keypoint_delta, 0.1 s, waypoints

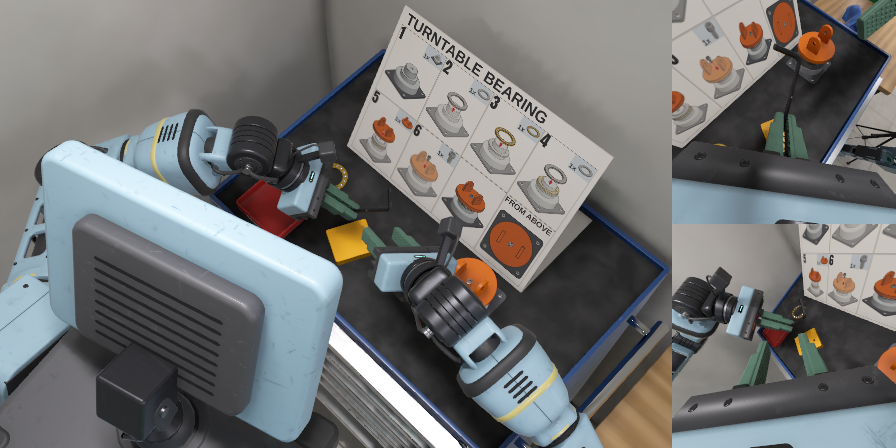R 9 1123 542, -40 50 76, 89 43 19, 40. L -46 1207 631, 66 73 -15, -28 6 -96, 4. Base. Camera 1332, -5 89 45, 100 6 0

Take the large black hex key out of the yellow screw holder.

R475529545500501500500502499 L490495531506486481516474462
